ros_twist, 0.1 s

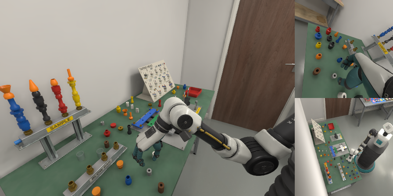R 545 -198 78, 0 0 -100, 94 34 0, 32, tips 15 23 124, 24 70 125, 6 70 125, -10 40 66, -21 39 60. Base. Camera 529 145 510, 4 -89 -44, -100 -4 -1

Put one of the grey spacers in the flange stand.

twist: {linear: {x: -0.009, y: -0.002, z: -0.125}, angular: {x: 0.00, y: 0.00, z: 0.00}}
gripper: {position: 0.032}
thumb: {thumb_x: 0.000, thumb_y: 0.000, thumb_z: 0.000}
index: {index_x: 0.000, index_y: 0.000, index_z: 0.000}
middle: {middle_x: 0.000, middle_y: 0.000, middle_z: 0.000}
ring: {ring_x: 0.000, ring_y: 0.000, ring_z: 0.000}
little: {little_x: 0.000, little_y: 0.000, little_z: 0.000}
cmd_vel: {linear: {x: 0.000, y: 0.000}, angular: {z: 0.00}}
